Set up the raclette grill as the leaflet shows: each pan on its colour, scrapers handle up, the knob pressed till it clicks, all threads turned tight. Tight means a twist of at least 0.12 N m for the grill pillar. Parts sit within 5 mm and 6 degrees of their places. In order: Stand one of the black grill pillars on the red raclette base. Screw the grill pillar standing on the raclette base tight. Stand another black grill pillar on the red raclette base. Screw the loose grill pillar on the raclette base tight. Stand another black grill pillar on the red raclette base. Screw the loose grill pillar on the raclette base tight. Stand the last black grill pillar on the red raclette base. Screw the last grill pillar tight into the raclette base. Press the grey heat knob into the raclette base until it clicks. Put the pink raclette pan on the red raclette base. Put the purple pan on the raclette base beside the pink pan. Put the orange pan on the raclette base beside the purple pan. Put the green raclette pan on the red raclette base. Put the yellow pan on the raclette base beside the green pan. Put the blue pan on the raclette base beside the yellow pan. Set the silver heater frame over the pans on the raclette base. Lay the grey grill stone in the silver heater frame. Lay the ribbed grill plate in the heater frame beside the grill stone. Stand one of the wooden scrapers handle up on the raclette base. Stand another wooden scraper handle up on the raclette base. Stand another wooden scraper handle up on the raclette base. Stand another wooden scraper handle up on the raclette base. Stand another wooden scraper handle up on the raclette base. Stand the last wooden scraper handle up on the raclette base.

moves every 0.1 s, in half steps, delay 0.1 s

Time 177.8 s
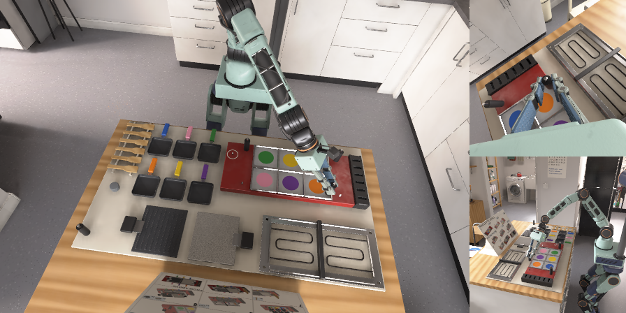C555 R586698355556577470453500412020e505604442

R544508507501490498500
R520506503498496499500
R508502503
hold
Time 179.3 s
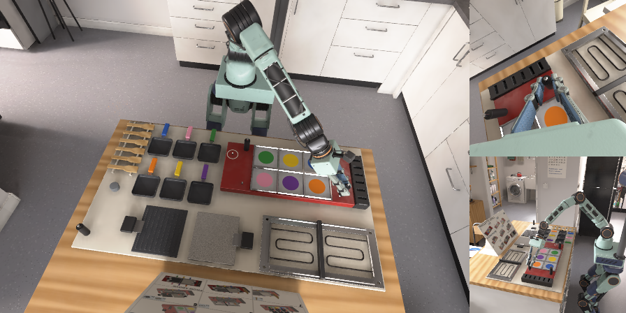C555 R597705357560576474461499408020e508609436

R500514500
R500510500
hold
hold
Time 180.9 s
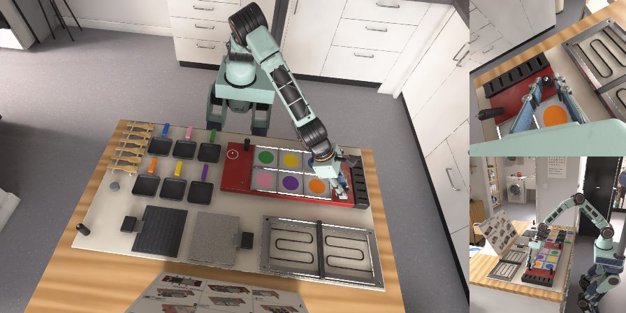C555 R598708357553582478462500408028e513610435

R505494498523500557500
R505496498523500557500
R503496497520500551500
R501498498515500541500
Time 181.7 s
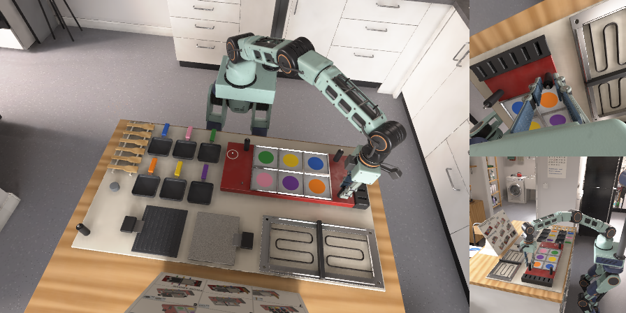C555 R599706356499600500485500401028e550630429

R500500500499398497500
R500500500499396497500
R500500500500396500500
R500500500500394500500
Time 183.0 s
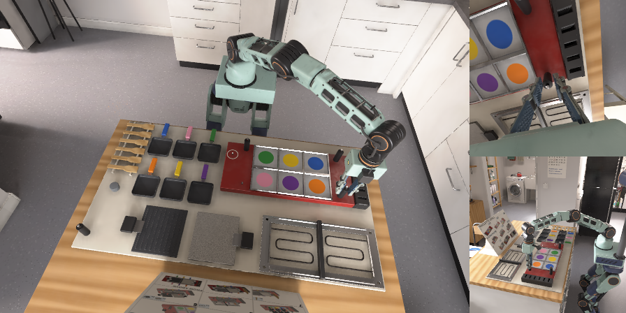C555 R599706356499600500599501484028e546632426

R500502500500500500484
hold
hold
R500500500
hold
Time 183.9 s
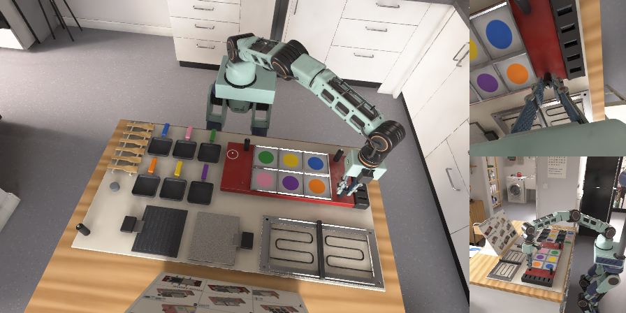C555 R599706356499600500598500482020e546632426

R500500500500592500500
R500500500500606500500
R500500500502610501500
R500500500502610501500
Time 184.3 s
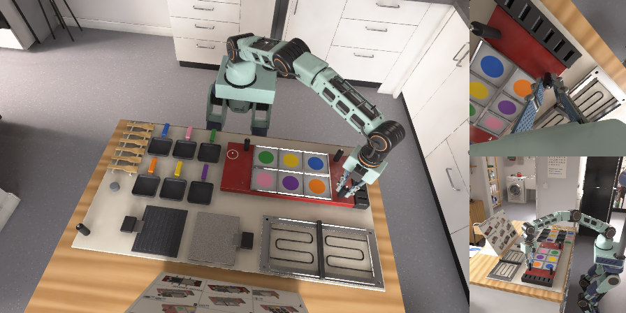C555 R599706356500600500574500433020e548631428

R499500502499612502500
R499500502501612503500
R499500502502610501500
R499500502500610500500
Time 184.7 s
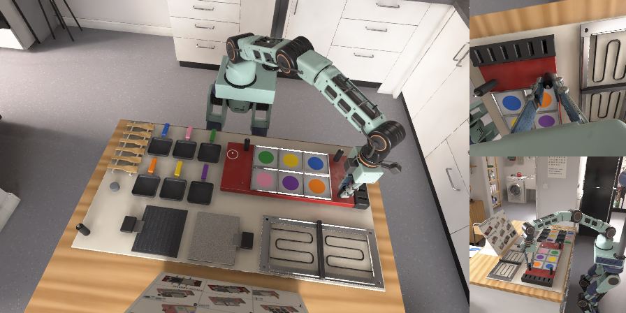C555 R599706356500600500489500401020e550630429

R499500502502612501500
R499502502502612501500
R499502502501612503500
R499502502502612501500
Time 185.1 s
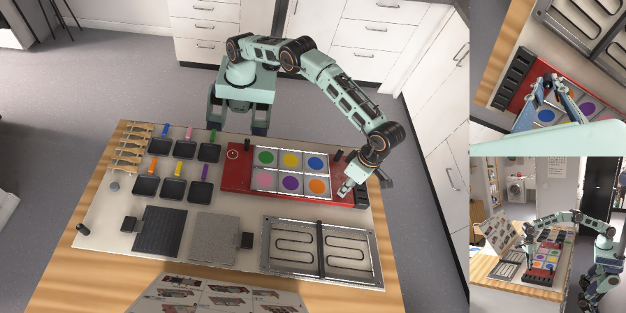C555 R599706356500600500425500434020e552630431

R499502502502612501500
R499502502499612502500
R499502502499610502500
R499502502502610501500
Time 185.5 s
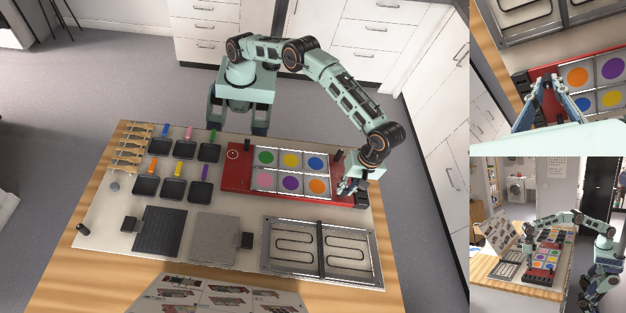C555 R599706356500600500403500524020e555629432

R499502502502612501500
R501502503501610503500
R501502503501610503500
R499502502502610501500
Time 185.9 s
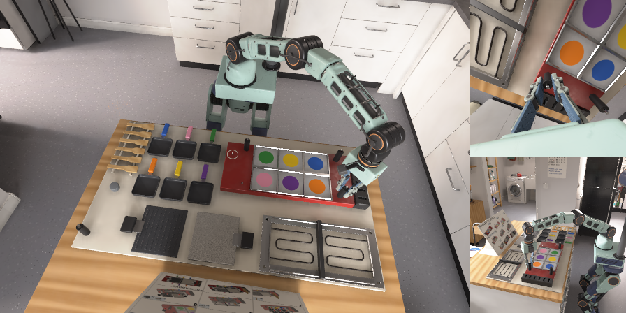C555 R599706356500600500453500588020e558630434

R500502500502598501500
R500502500501584503500
R500502500501550503500
R500502500500516500500
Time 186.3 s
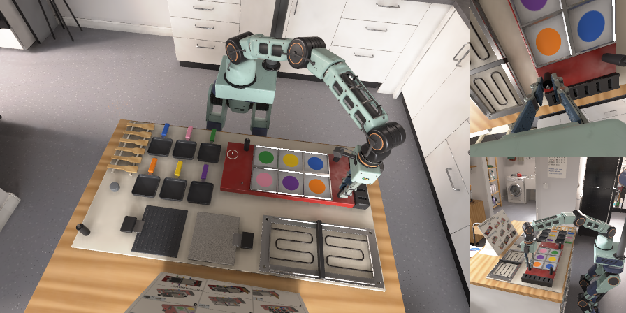C555 R599706356500600500526500597020e560631435

hold
hold
R500502500500500500510
R500502500500500500508
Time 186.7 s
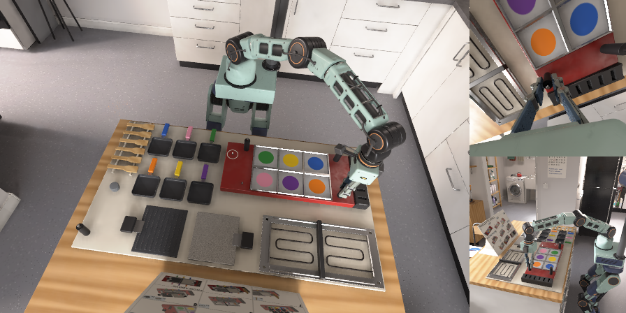C555 R599706356500600500533500594020e560630435

hold
hold
R500498500500494500500
R500498500500464500500
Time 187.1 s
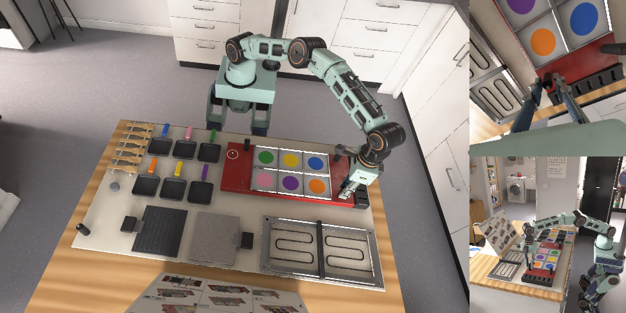C555 R599707356500600500533500594028e560630435

R500500500500430500500
R500500500500406500500
R500500500500394500500
R500500500501390498500
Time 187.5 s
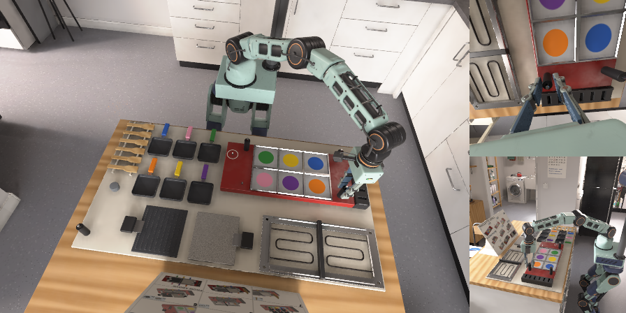C555 R599707357499600500488500599028e559630434

R500500500501388498500
R498500499500388500500
R500500500500388500500
R502500501500390500500
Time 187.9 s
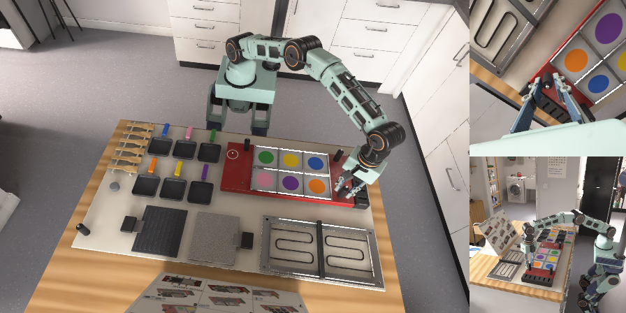C555 R598706356499600500417500556028e556630433

R500500500500390500500
R500500500501388498500
R498500499501388498500
R500500500500388500500
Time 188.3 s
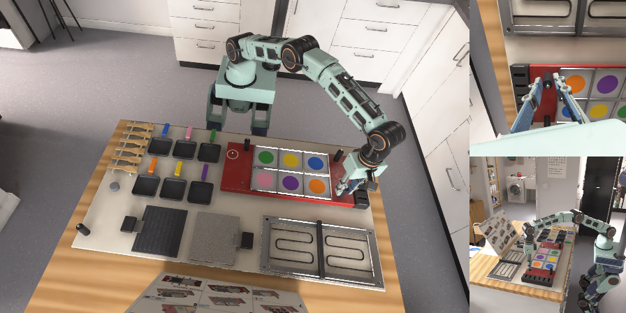C555 R599706356500600500403500476028e553630431

R500500500500388500500
R500500500500388500500
R500500500500388500500
R500500500500388500500
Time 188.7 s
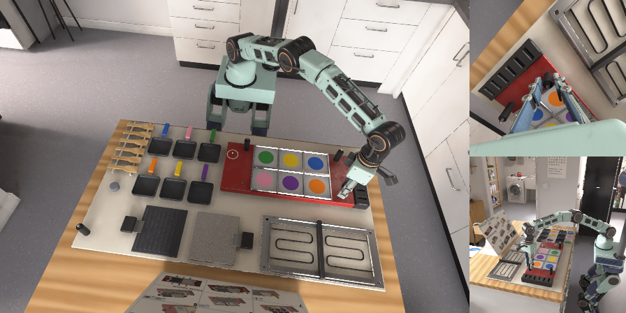C555 R599706356500600500454500411028e551630430

R500500500500388500500
R500500500500390500500
R500500500501388498500
R500500500501388498500
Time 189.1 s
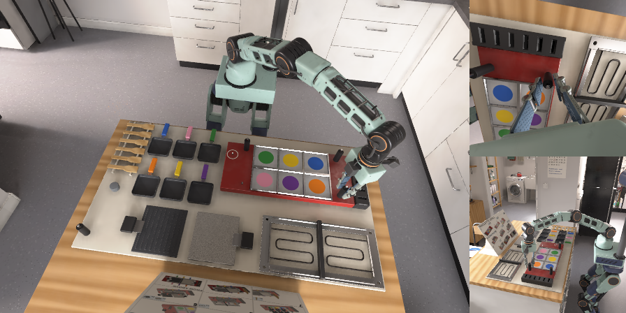C555 R598706356499600500537500407028e549631428

R500500500500392500500
R502500501500400500500
R500500500500416500484
R498500499500452500500
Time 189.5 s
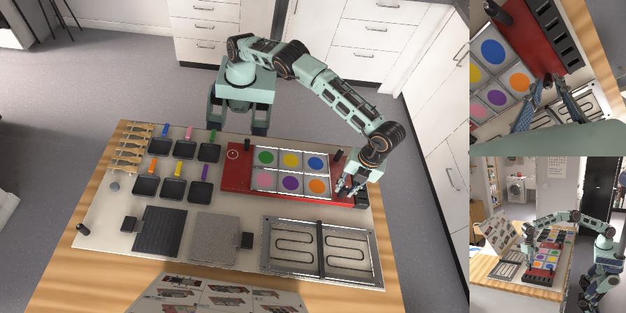C555 R599706357499600501593501463028e547632427

R500500500500484500500
hold
hold
hold
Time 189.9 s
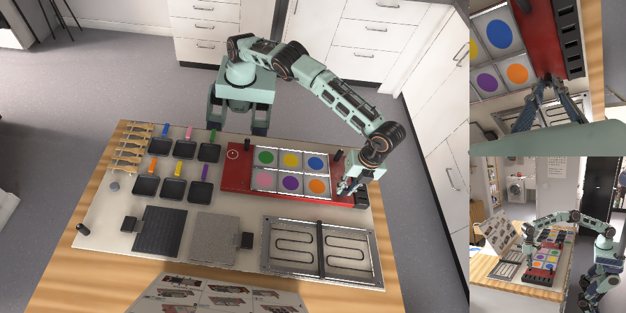C555 R599706356499600500599501484020e547633426

hold
hold
R500500500500536500500
R500500500500572500500
R500500500500594500500
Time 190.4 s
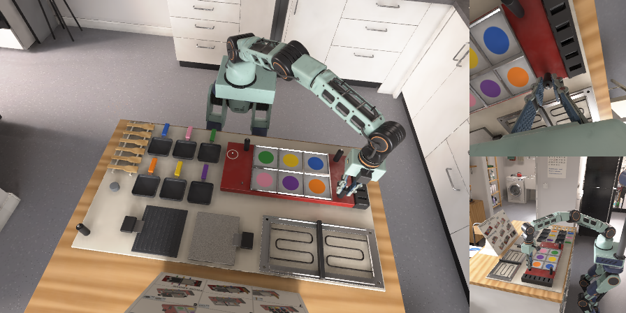C555 R599706356499600500594501466020e547632426

R500500500500606500500
R500500500499612502500
R500500500499612502500
R498500499499610502500
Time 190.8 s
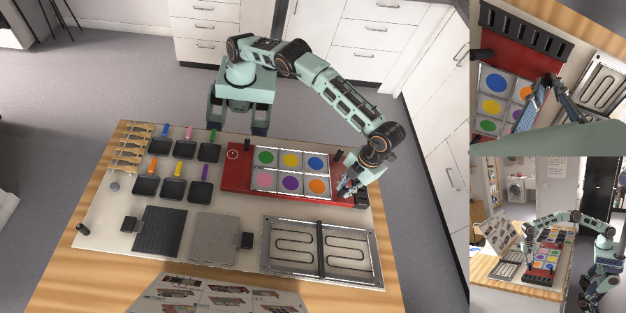C555 R599707356500600500541500409020e549631428

R497500501499612502500
R497500501499612502500
R499500502502612501500
R499502502502612501500
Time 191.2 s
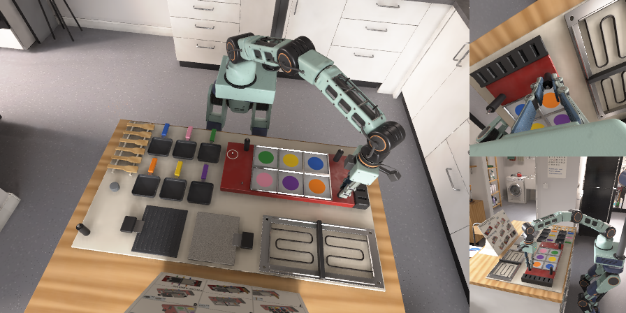C555 R599707356500600500468500405020e551630430

R499502502501612503500
R499502502501612503500
R499502502502612501500
R499502502500612500500
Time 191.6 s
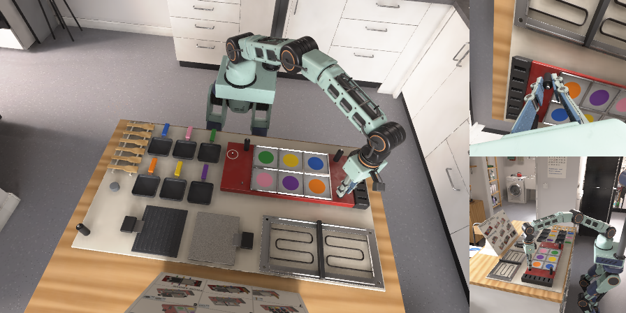C555 R599707356500600500404500471020e553630431

R499502502501612503500
R499502502501610503500
R501502503499610502500
R501502503499612502500
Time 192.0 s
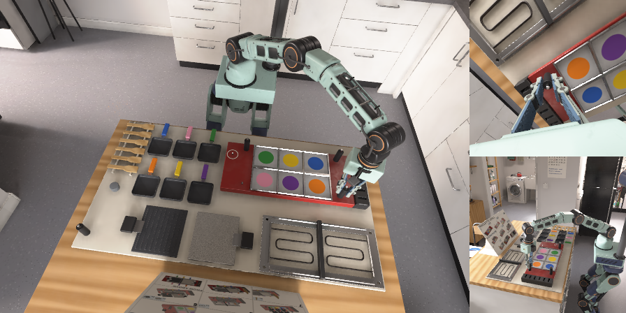C555 R598707356500600500415500553020e556630432

R501502503502612501500
R501502503502610501500
R501502503502608501500
R502502501501600503500
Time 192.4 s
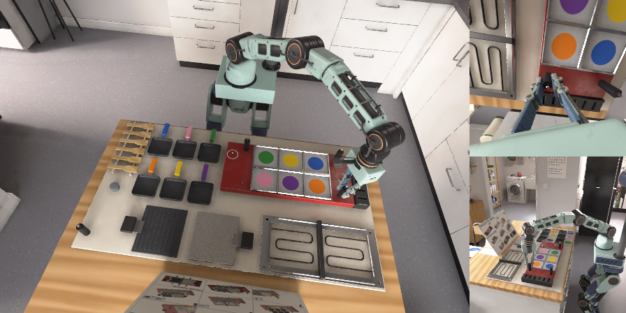C555 R598707356500600500484500599020e558630434

R502502501502584501500
R502502501500550500500
R502502501500516500500
hold
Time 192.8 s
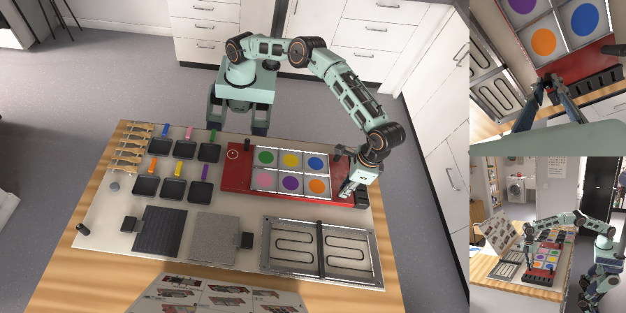C555 R598707356499600500533500594020e560630435

hold
R502502501500498500510
R502502501500498500508
hold
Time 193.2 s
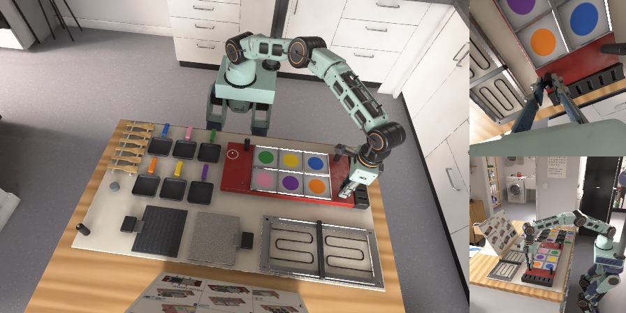C555 R599707356499600500533500594023e560630435

hold
R498498499500494500500
R498500499500464500500
R498500499500432500500
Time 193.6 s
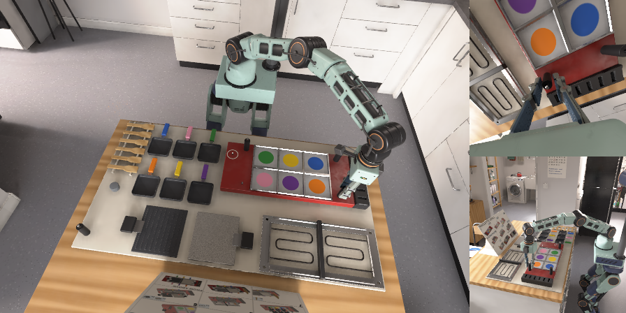C555 R599707357499600500528500596028e560630435

R500500500501408498500
R501498498501394498500
R499500497500390500500
R500500500500388500500
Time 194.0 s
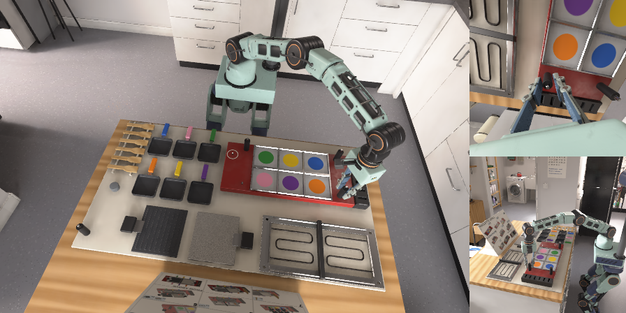C555 R599707356500600500458500591028e558630434

R500500500500388500500
R500500500500390500500
R500500500501388498500
R500500500501388498500
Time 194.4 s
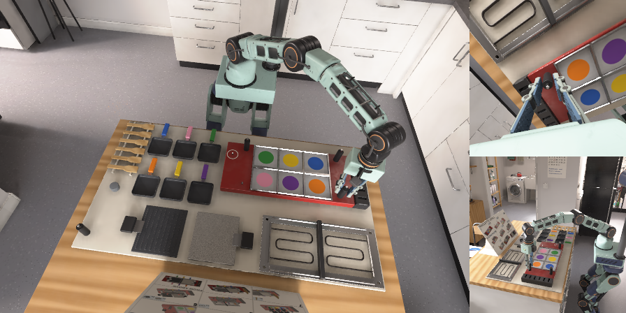C555 R599707356499600500404499528028e556630432

R500500500500388500500
R500500500500390500500
R500500500500390500500
R500500500500390500500
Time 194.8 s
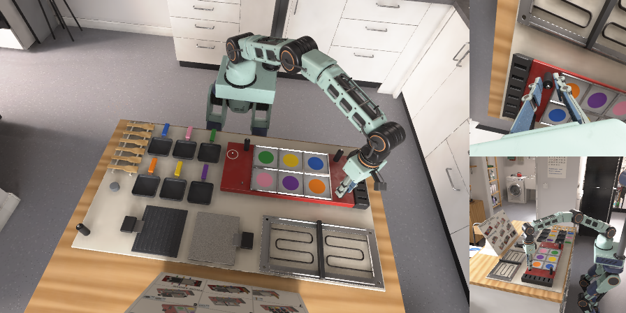C555 R599707356500600500416500446029e553630431

R499500502500388500500
R500500500500388500500
R500500500501390498500
R500500500501390498500
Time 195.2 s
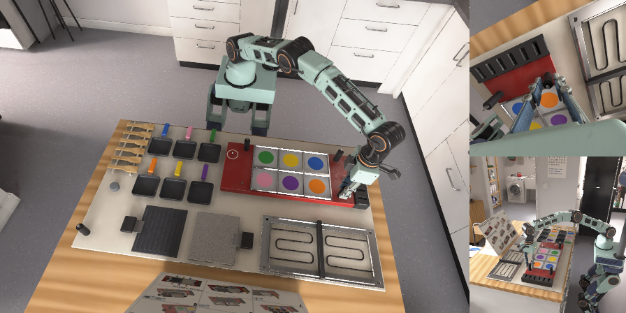C555 R599707356499600500485500401028e551630429

R500500500500388500500
R500500500500386500500
R500500500500390500500
R500500500500392500500
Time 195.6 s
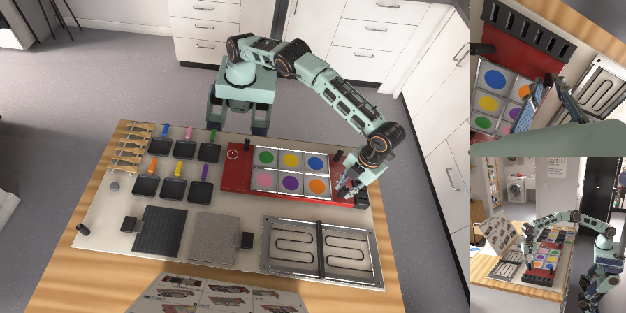C555 R599707356499600500564501423028e548631428

R502500501501400498500
R500500500501416498484
R498500499498452499500
R500500500500484500500
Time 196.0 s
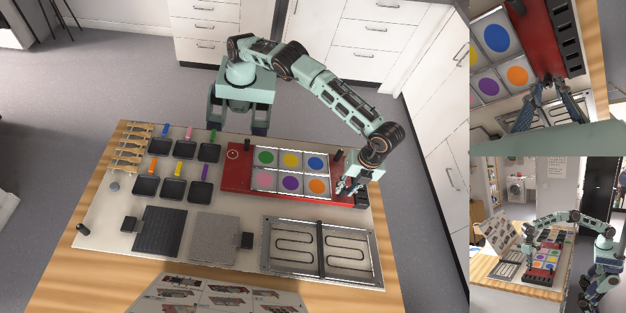C555 R599707356500600501598501481023e546632426

R500500500500498500500
hold
hold
hold
hold
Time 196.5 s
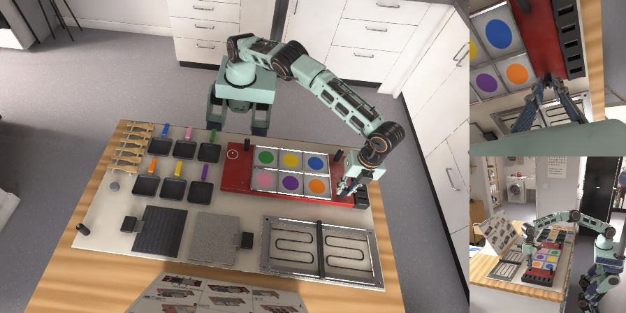C555 R599707356500600500599500484020e546632426

R500500500500536500500
R500500500500572500500
R500500500500594500500
R500500500499606502500
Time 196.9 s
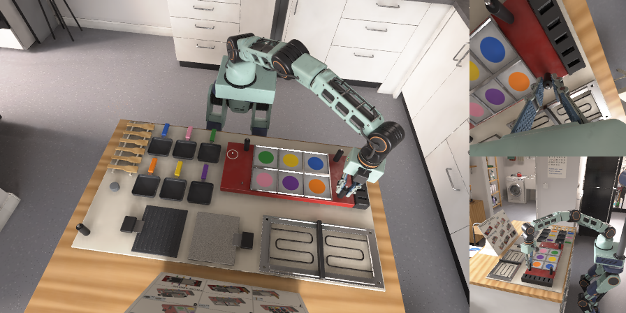C555 R599707356500600500587500450020e547632427

R500500500499610502500
R500500500500610500500
R500500500502612501500
R499500502501612503500
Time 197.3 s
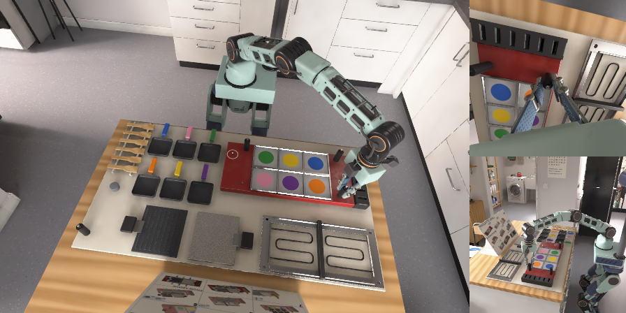C555 R599707356500600500521500402020e549630428

R499500502501612503500
R499500502502612501500
R499500502500612500500
R499500502500610500500
